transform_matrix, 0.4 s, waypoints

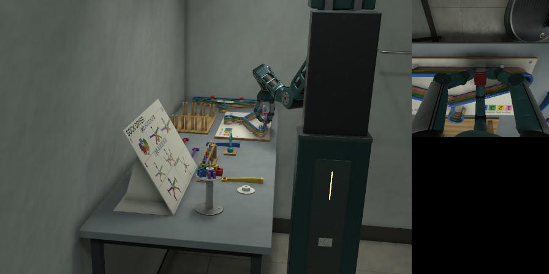R 534 220 906, 1 3 -100, -85 53 1, 23, tips 0 -20 152, 17 10 152, -17 10 151. Base. Camera -1723 239 1528, 95 11 -30, 12 -99 1
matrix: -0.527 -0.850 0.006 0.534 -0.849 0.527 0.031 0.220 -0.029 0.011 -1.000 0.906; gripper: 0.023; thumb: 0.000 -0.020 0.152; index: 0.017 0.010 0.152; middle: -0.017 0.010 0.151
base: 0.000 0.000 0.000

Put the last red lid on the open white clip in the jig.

matrix: -0.528 -0.850 0.006 0.534 -0.849 0.527 0.031 0.221 -0.030 0.012 -0.999 0.899; gripper: 0.008; thumb: 0.001 -0.008 0.146; index: 0.005 -0.004 0.144; middle: -0.010 0.001 0.147
